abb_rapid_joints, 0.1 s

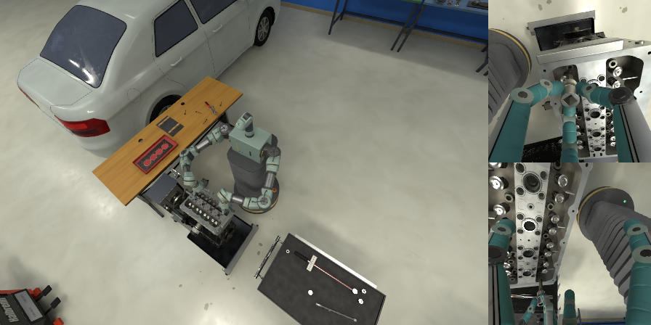R joints 78 31 -65 93 141 -138 -51, 503 -152 1032, -13 9 -99, -95 27 15, 142, tips 0 -82 147, 71 41 147, -71 41 146. L joints 86 24 -90 101 109 -105 -51, 525 73 982, 18 -1 -98, 93 32 16, 18, tips 0 17 146, 15 -8 146, -14 -8 146. Torso joints 417. Base. Camera 758 556 2515, -37 -33 -87, -55 83 -9
T_ROB_R: MoveAbsJ [77.9,31.1,-65.4,93.2,141.5,-137.7,-50.7], vmax, fine, tool0;
T_ROB_R: g_MoveTo 142.1;
T_ROB_R: Set_thumb [0.0,-82.0,146.8];
T_ROB_R: Set_index [71.3,40.8,146.9];
T_ROB_R: Set_middle [-71.3,41.0,146.4];
T_ROB_L: MoveAbsJ [86.4,24.3,-89.6,101.1,109.5,-104.7,-51.2], vmax, fine, tool0;
T_ROB_L: g_MoveTo 17.7;
T_ROB_L: Set_thumb [0.0,17.4,145.8];
T_ROB_L: Set_index [15.0,-8.3,146.0];
T_ROB_L: Set_middle [-13.8,-8.3,145.6];
Set_torso [417.4];
Set_base [0.0,0.0,0.0];

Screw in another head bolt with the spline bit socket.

T_ROB_R: MoveAbsJ [77.8,31.1,-65.4,93.2,141.4,-137.7,-50.7], vmax, fine, tool0;
T_ROB_R: Set_index [70.5,41.0,146.9];
T_ROB_R: Set_middle [-71.2,41.1,146.5];
T_ROB_L: MoveAbsJ [90.2,24.5,-89.4,101.6,114.0,-106.2,-50.3], vmax, fine, tool0;
T_ROB_L: g_MoveTo 2.9;
T_ROB_L: Set_thumb [0.0,2.4,137.8];
T_ROB_L: Set_index [-4.0,2.7,134.0];
T_ROB_L: Set_middle [3.2,2.7,134.6];
Set_base [-0.2,-0.1,0.0];
